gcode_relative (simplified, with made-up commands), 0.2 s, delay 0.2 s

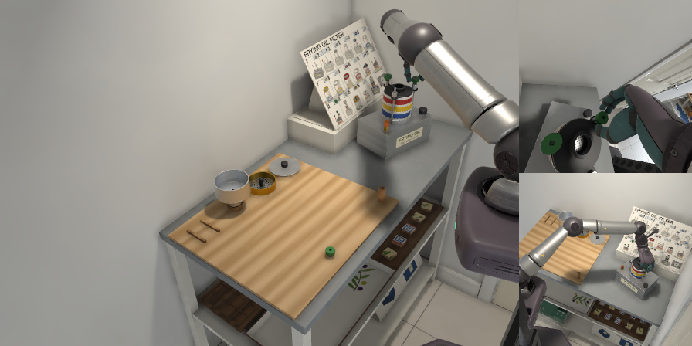R 354 -615 1114, 0 0 -100, -79 -61 0, 29, tips 16 24 124, 24 67 125, 7 67 125, -10 41 57, -22 41 51. Base. Camera 198 854 1769, 39 -71 -59, -90 -42 -8

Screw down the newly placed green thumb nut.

G91 G1 X0.2 Y1.3 Z-1.2 A0.4 B0.0 C23.8 S30.3
M100 (little) -0.1 1.4 2.3
